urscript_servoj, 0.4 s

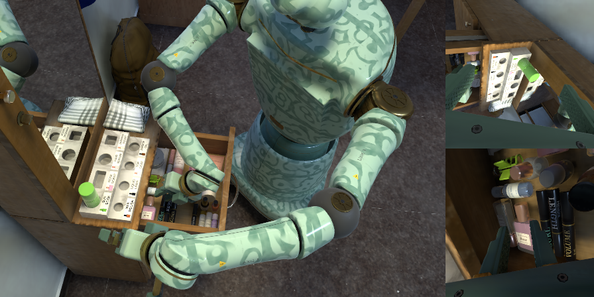R joints 93 2 -110 82 89 -118 86, 567 -57 77, 40 -46 -80, -55 57 -61, 26. L joints 117 21 -91 49 148 -83 -93, 740 97 358, 14 -60 -78, 59 -58 56, 110. Torso joints 130. Base. Camera 801 358 1133, -39 -35 -85, -75 65 8
servoj([1.6150, 0.0330, -1.9123, 1.4336, 1.5455, -2.0674, 1.5085]) # right
rq_move(194) # right
servoj([2.0415, 0.3746, -1.5966, 0.8529, 2.5829, -1.4539, -1.6236]) # left
rq_move(1) # left
set_torso([0.130])
set_base([0.000, 0.000, 0.0000])

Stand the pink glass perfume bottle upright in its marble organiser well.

servoj([1.5859, 0.0535, -1.9096, 1.4066, 1.4760, -2.0046, 1.4722]) # right
servoj([2.0411, 0.3736, -1.5965, 0.8513, 2.5834, -1.4544, -1.6241]) # left
rq_move(0) # left
set_base([0.000, 0.000, 0.0004])
